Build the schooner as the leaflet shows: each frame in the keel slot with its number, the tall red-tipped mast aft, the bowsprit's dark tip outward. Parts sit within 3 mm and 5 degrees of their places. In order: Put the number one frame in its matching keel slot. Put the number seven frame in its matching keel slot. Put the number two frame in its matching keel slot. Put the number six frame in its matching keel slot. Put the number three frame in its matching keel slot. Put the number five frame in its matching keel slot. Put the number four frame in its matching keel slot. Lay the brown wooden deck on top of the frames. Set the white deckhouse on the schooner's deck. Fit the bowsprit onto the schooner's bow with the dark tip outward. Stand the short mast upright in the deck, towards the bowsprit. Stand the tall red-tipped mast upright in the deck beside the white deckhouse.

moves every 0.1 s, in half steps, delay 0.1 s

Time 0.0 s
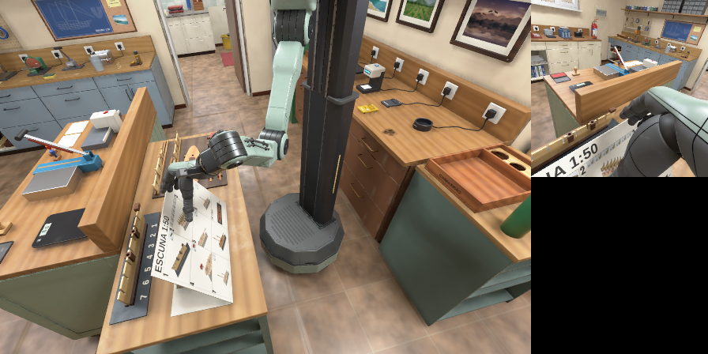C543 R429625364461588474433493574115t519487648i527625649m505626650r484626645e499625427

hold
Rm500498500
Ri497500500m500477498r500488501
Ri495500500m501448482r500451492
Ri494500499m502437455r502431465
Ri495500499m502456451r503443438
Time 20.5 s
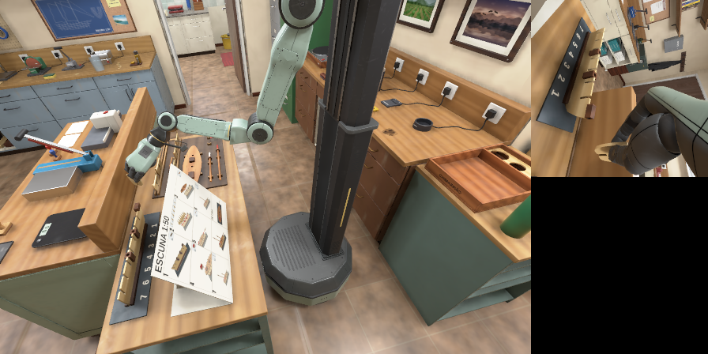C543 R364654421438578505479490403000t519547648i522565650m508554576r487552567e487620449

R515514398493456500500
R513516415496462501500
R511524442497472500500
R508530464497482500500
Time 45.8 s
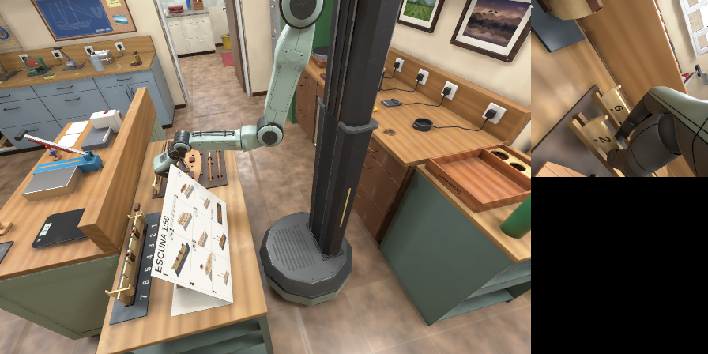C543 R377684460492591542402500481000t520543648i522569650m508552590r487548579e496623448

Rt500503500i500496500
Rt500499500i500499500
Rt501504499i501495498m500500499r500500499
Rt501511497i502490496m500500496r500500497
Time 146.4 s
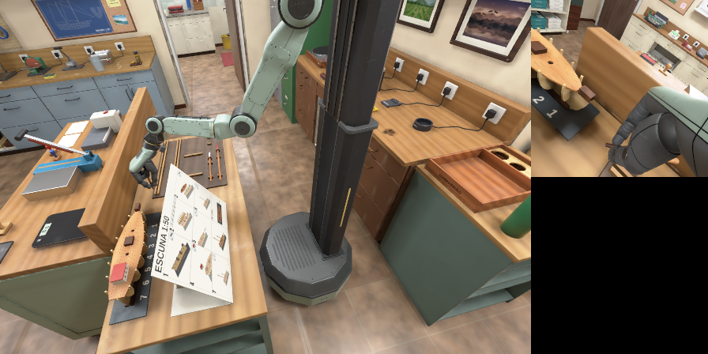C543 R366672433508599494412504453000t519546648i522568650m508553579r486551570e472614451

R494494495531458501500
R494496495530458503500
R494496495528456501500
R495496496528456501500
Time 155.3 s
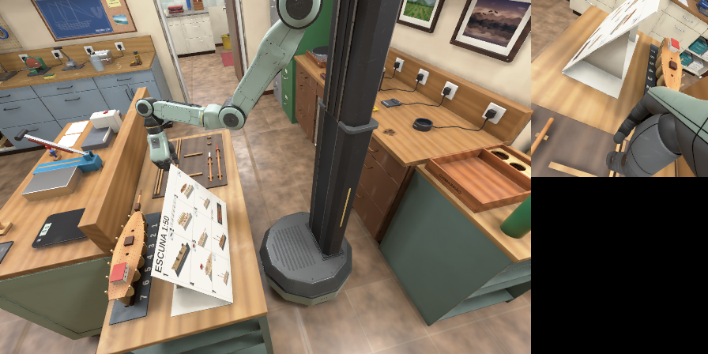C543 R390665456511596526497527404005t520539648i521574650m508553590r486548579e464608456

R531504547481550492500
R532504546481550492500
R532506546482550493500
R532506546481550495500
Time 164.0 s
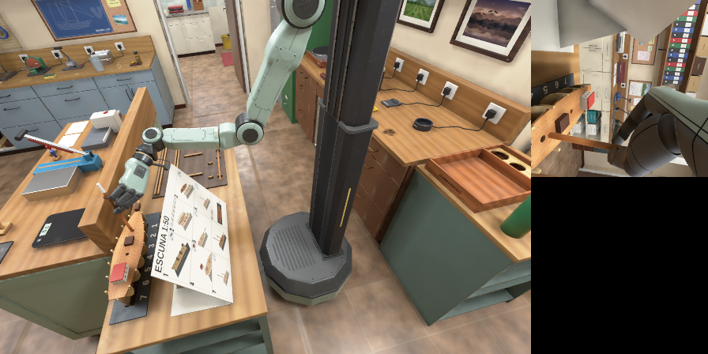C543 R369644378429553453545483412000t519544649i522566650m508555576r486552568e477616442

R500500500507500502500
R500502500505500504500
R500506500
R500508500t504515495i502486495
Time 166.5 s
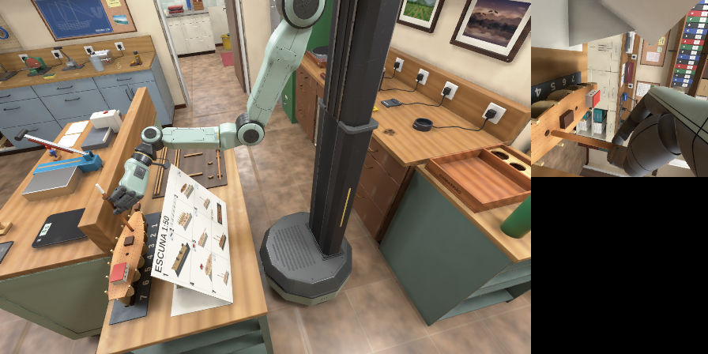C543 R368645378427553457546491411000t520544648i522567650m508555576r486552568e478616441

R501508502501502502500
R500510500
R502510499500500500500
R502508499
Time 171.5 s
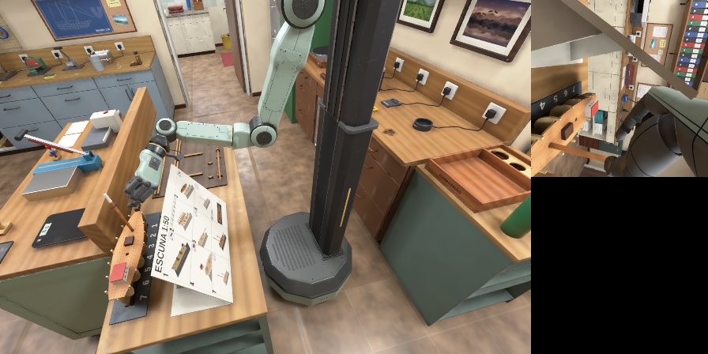C543 R379641384426553458545493411016t520532649i520581650m508552590r487548579e489621444

R501498512499504496500t500502500i500497500
R502496526494508489500i500498500
R504496542491514482500t500506499i501493499m500500498r500500499
R508496557489522476500t500502500i500498500m499500500r500500501
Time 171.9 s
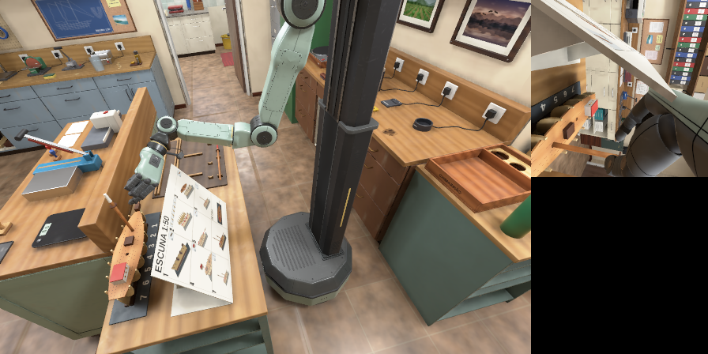C543 R380640388428556460541488410013t520534648i520579650m508552590r487548579e490621445

R513498573487526470500t500503499i500496499m499500500r500501500
R516498584486530465500t500508498i501492498m500500497r500501497
R519502588485532464500t500499500i500499500m500501500r501500500
R522506591484532462500t500502500i500498500m500500499r500499500
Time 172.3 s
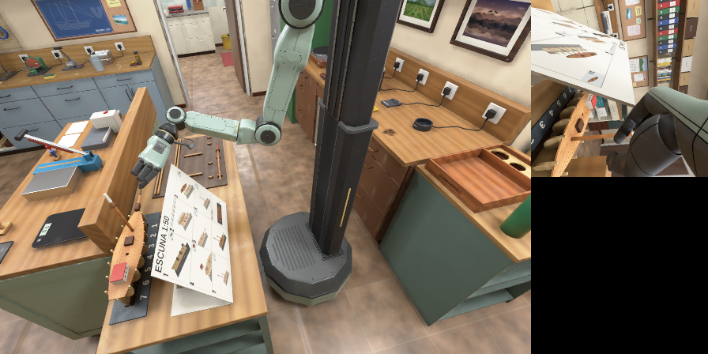C543 R383640405435569468516471406002t520540647i521571649m508552587r487549578e495623449

R525510592484532462500t500495502i499506502m500500502r500499502
R526514591484532462500i499504501
R529516591484534462500r500500501
R535520592484534462500t500499500
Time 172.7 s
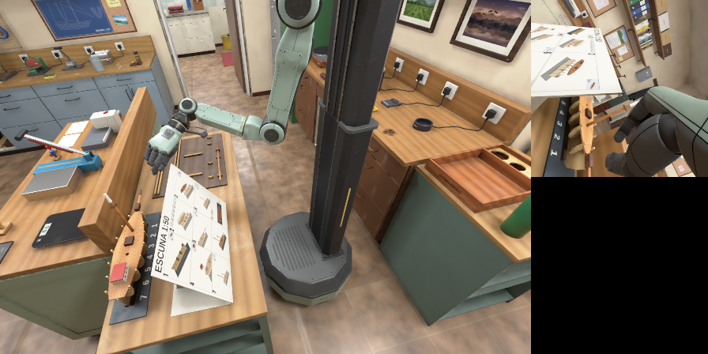C543 R389643425450582472484459410009t520536649i521576650m508552589r487548580e500624452

R539524594484532462500
R541528594484532462500
R541530594485532461500
R544534595485532461500
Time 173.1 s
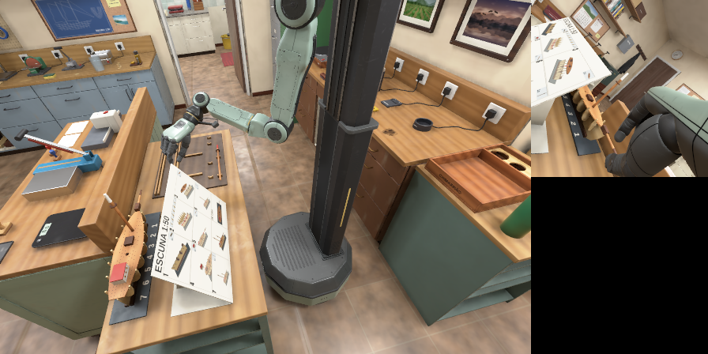C543 R399649446468590471451458424010t520535649i521577650m508552589r487548580e505625455

R545534596485532461500
R545536596485532461500
R545534596485532461500
R547536598485532461500
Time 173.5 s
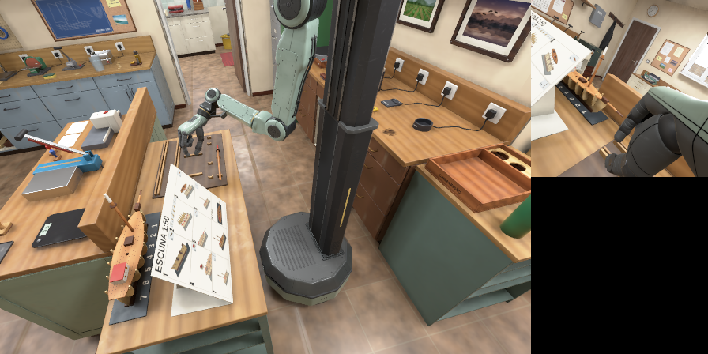C543 R409657466487593465423468445010t520535649i521577650m508552589r487548580e507625458

R545536596484532462500
R547538595485530461500
R545540589488528464500
R538548577489526468500
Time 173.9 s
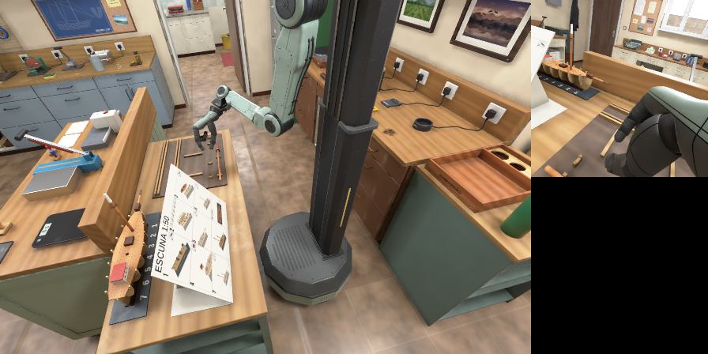C543 R420664487503589454406487468010t520535649i521577650m508552589r487548580e505624465

R527558552492518476500
R518562527496510485500
R508552507
R503536498
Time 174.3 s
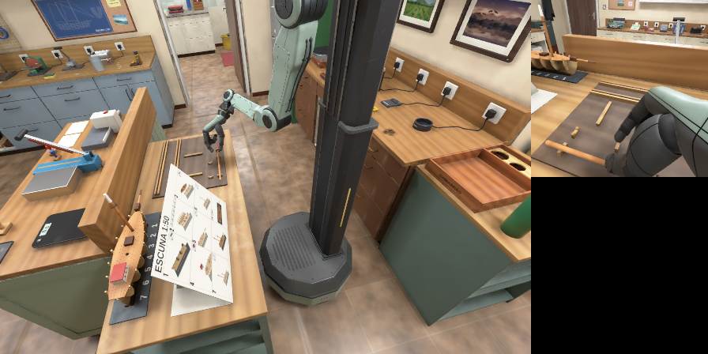C543 R426676496510584447402499480010t520535649i521577650m508552589r487548580e503622470

R500518497
R502506499502500499500
hold
hold
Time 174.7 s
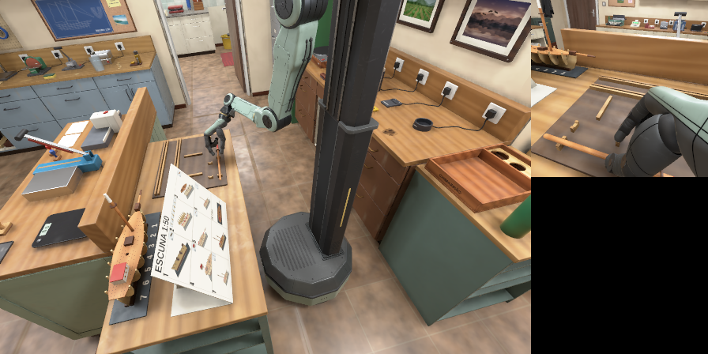C543 R426680496511585448402500480010t520535649i521577650m508552589r487548580e503622470

R499514496
R501528492
R500534490
R500534490
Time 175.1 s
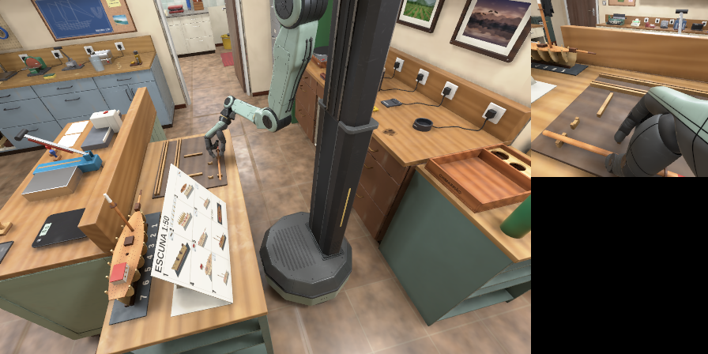C543 R426684495511585448402500480010t520535649i521577650m508552589r487548580e503622470

R501532492
R501528492
R501516494
hold
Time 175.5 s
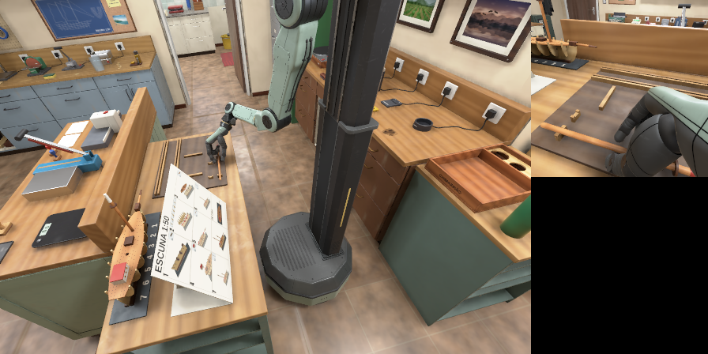C543 R426691493511585448402500480010t520535649i521577650m508552589r487548580e503622470

hold
Rt500502500i500498500
Rt500505500i501494500
Rt500505500
Rt500505500i501494500
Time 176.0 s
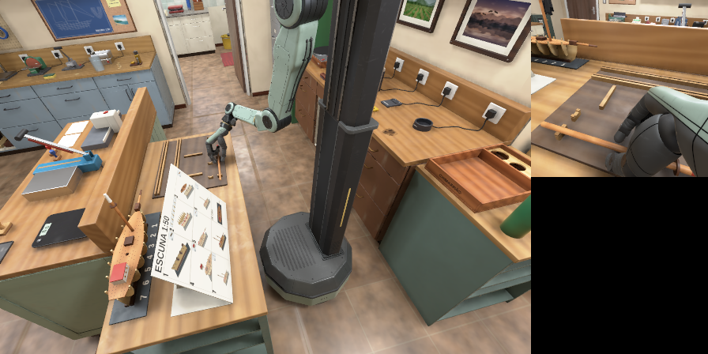C543 R426691493511585448402500480007t520537649i521574650m508552589r487548580e503622470

Rt500504500i501494500
Rt500504500i501494500
Rt500504500i500499500
Rt500503499i500495498
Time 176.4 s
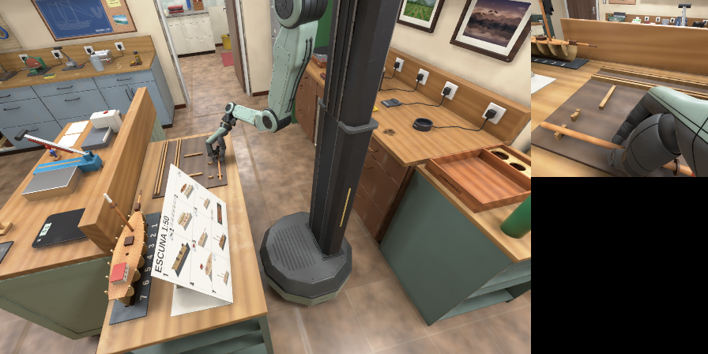C543 R426691493511585448402500480000t520542649i522568651m508552589r487548580e503622470

Rt500508497i501489496m500500498r500501497
Rt501513495i503484494m500500496r500500496
R500498500t501515495i503483494
R500486500m500500496r500500497
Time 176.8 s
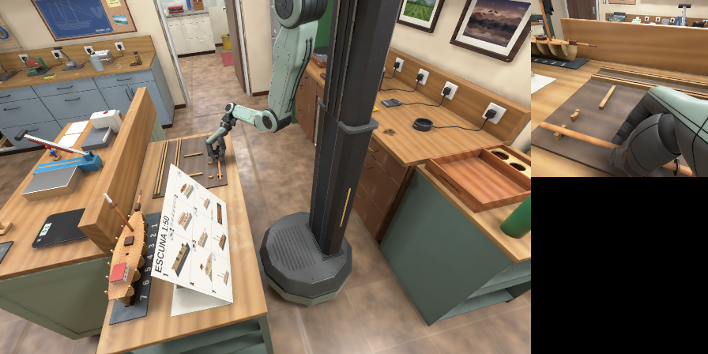C543 R426691493511585448402500480000t520543648i522567650m508552587r487549577e503622470

R500474500m500500496r500500497
R502460499t502515495m500500496r500500497
R502452499m500500496r500500497
R500458500t503515495i502485494m500500496r500501497
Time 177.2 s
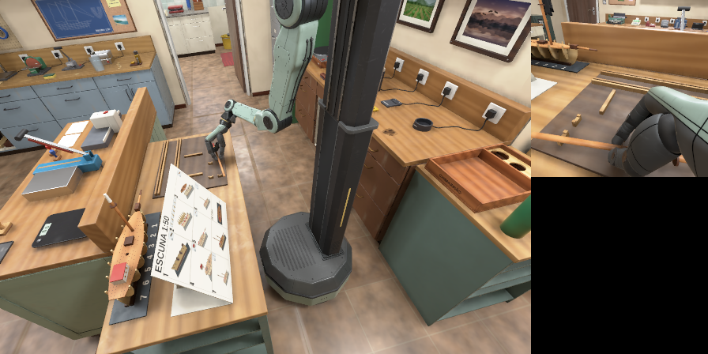C543 R426685493510585449402500480000t518544648i522566650m508552582r487548573e504623469

R498468501
R500482500m500501497r500501497
hold
hold
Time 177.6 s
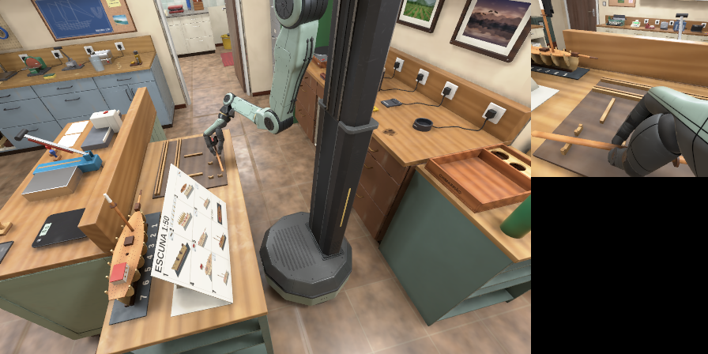C543 R426678493510585449402500480000t519544648i522566650m508553578r487549570e505623468

R492492489500498503500t504514495m500501499r500502499
R483482478502494509500
R473470461502490513500
R464460447505486516500
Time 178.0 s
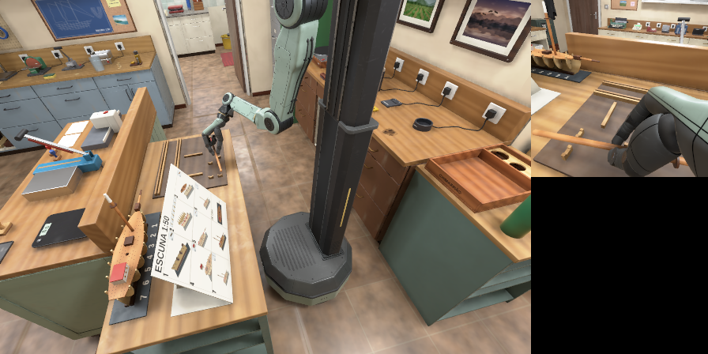C543 R425676491509586449402497478000t519543648i522566650m508554576r487551568e505623467

R454450432506482521500
R445442424507478525500
R443438418506478528500
R443436415506476528500
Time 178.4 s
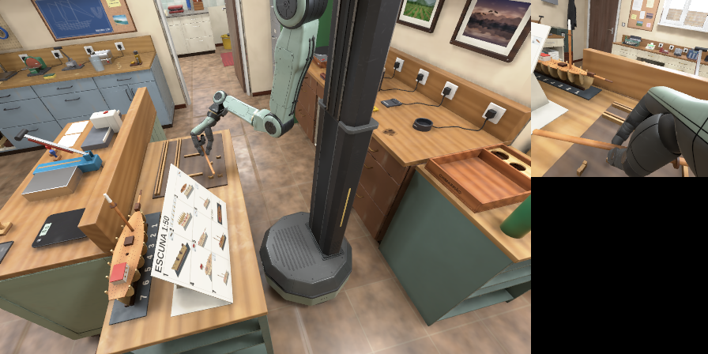C543 R415666477503589454408484465000t519543648i522566650m508555576r487552568e505624463

R445434414506476528500
R445434414506476531500
R449436413506476531500
R451434412506474531500
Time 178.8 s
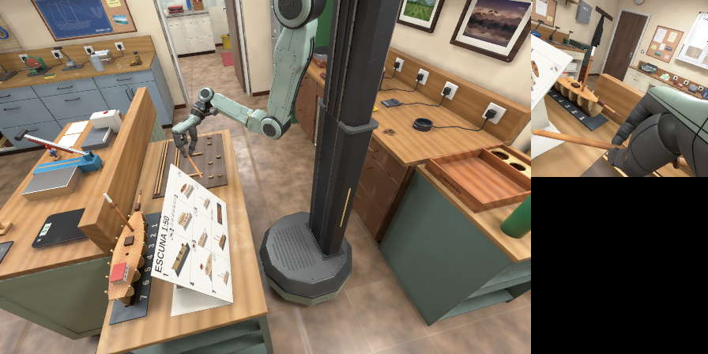C543 R402652458491591459421469447000t519543648i522566650m508555576r487552568e502624460

R452434411507474530500
R454434409507474532500
R457434410507474532500
R458434409507472532500
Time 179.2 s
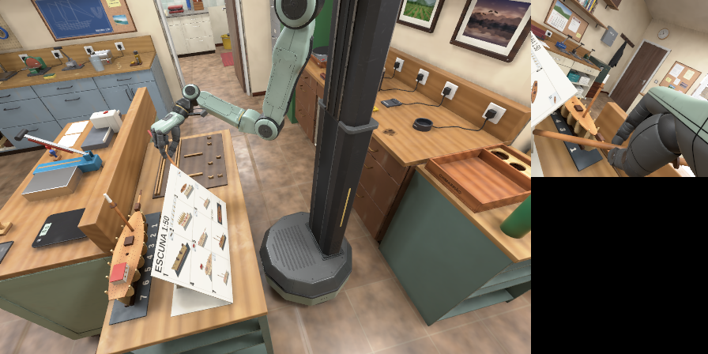C543 R391637438479590462442457431000t519543648i522566650m508555576r487552568e495622457

R463434408508472534500
R463434408508472534500
R464434407508472534500
R466438405508470534500
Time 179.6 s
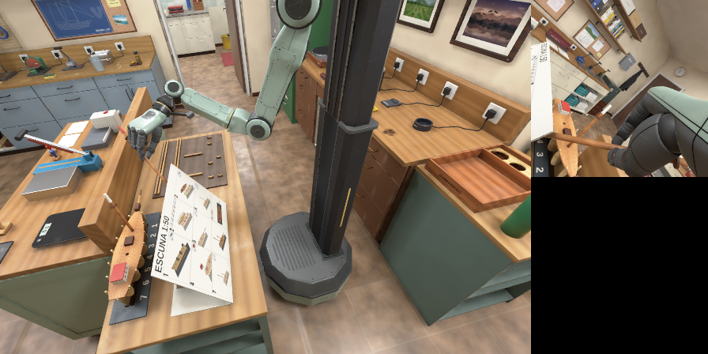C543 R382623418465586462469451418000t519543648i522566650m508555576r487552568e486620454

R468448401508468537500
R473464398509468538500
R480488397509468538500
R487508400509466538500
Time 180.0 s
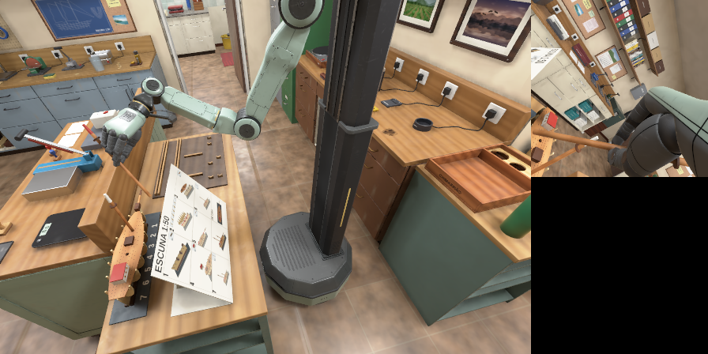C543 R375611396452577458503454411000t519543648i522566650m508555576r487552568e475615448

R492530400510466540500
R496548402510468540500
R500560407509468538500
R502564413509468536500
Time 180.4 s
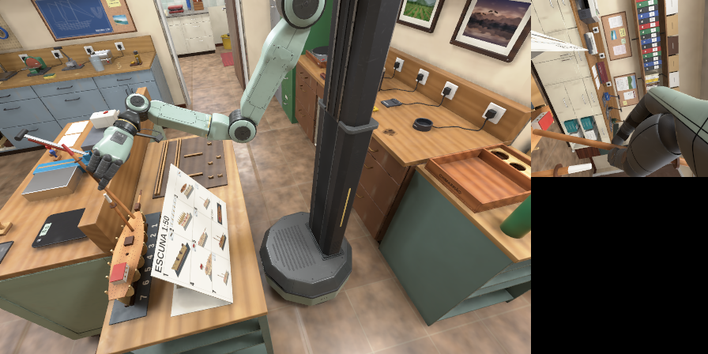C543 R373616373443565450537467413000t519543648i522566650m508555576r487552568e471613440

R503560428509474528500
R503552445507482522500
R502546466504488515500
R501542482503492508500
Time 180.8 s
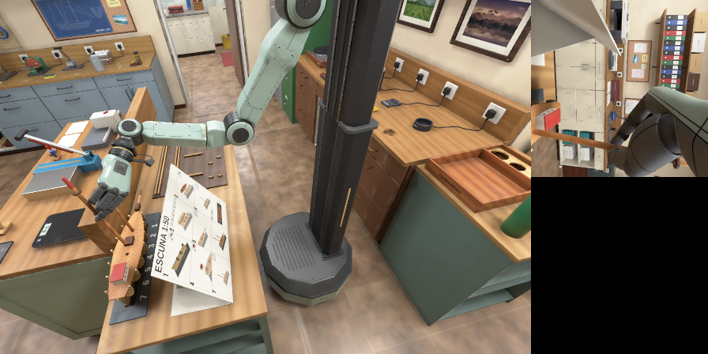C543 R373628357439555443559483421000t519543648i522566650m508555576r487552568e469611434

R500536493501496504500t504515495i502486495
R500530497
R500518500
hold
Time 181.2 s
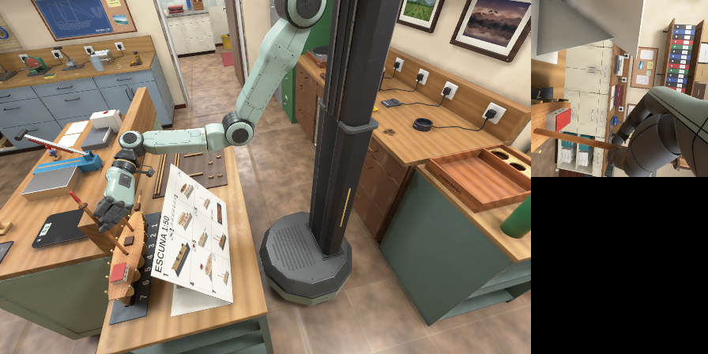C543 R373636354439553441563486423000t520543648i522566650m508555576r487552568e469610433

hold
hold
R501500502504500502500
R501502502506500505500
R501502502505500506500
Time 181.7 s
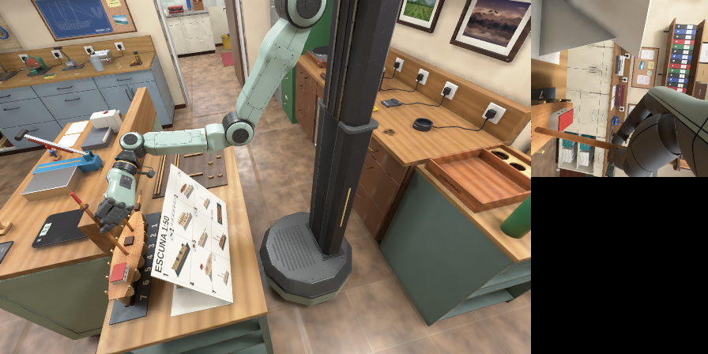C543 R373637354439553441563487423000t520544648i522567650m508555576r487552568e469610433

R501502502504502505500
R501506502
R500508500501500502500
R500508500
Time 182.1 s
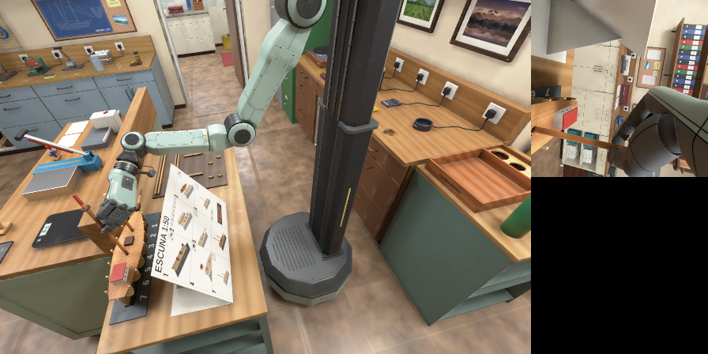C543 R373638354437553443563492422000t520544648i522567650m508555576r487552568e470611433

R500508500
R500508500
R500508500
R500508500
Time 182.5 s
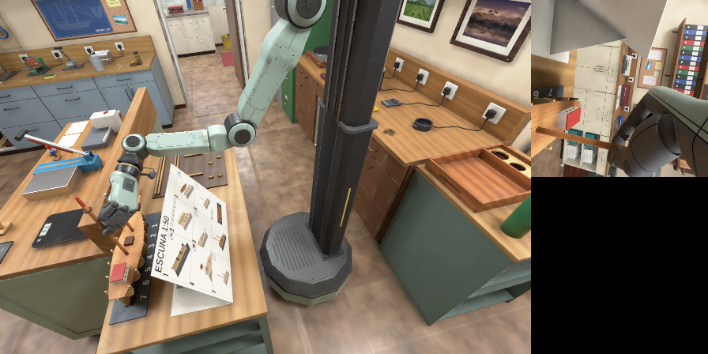C543 R373640354437553443563492423000t520544648i522567650m508555576r487552568e470611433

R501510502
R501512502
R500512500
R500510500
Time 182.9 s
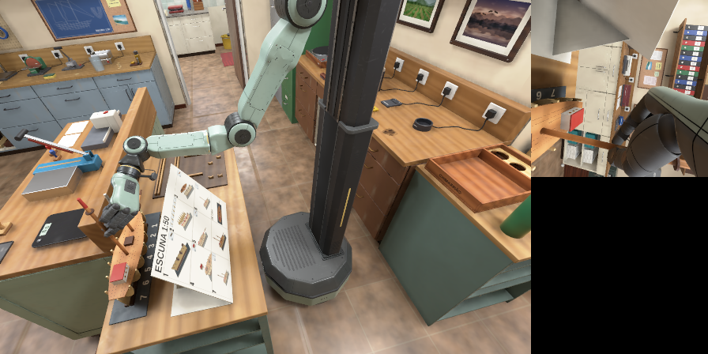C543 R373642354437553443563492423000t520544648i522567650m508555576r487552568e470611433

R500510500
R500510500
R500510500
R500510500
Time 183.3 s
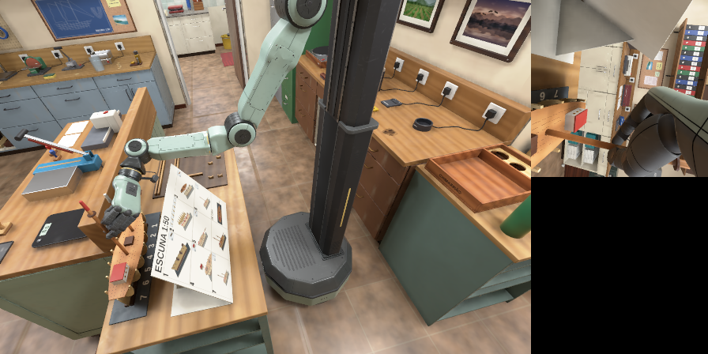C543 R373644354437553443563492423000t520544648i522567650m508555576r487552568e470611433

R500510500
R500510500
R500508500
R500504500
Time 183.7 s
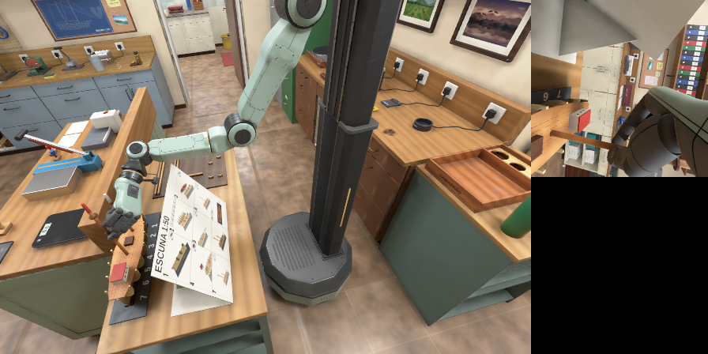C543 R373647354437553443563492423000t520544648i522567650m508555576r487552568e470611433

R500502500
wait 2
Rt500493500i500503500
Rt501494500
Rt501494500
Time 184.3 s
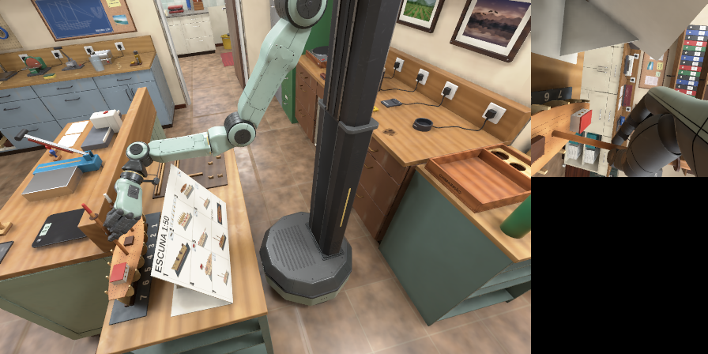C543 R373647354437553443563492423001t520541648i522568650m508555576r487552568e470611433

Rt500492500i500503500r499500499
Rt498490500i501503500
Rt498491500i501503500
Rt498495500i501503500
